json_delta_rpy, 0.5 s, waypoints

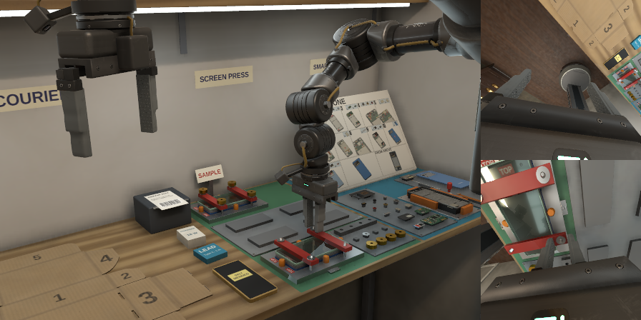R 457 -220 903, -1 0 -100, 86 -50 -1, 26. L 516 366 1258, 0 0 -100, 0 -100 0, 110. Base. Camera 133 802 1391, 43 -85 -29, -90 -44 -3

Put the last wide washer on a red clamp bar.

{"right": {"position": {"x": -7.5, "y": -4.9, "z": 13.0}, "rotation": {"roll": 0.2, "pitch": -0.4, "yaw": 0.0}, "grip": 0.27}, "left": {"position": {"x": 0.0, "y": 0.1, "z": 0.0}}}
